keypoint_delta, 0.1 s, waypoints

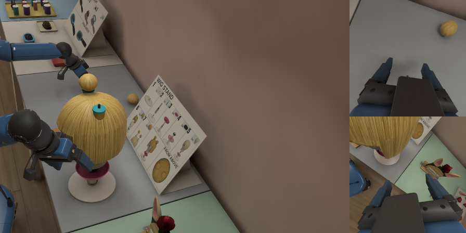R -174 776 740, 42 85 32, 90 -35 -26, 94. L -273 999 1520, 46 84 30, 54 0 -84, 80. Base. Camera 1826, 9 60 79, 99 -15 0

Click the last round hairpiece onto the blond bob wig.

R501500500498499501499501500 L500500500500500500501499500 B501501498
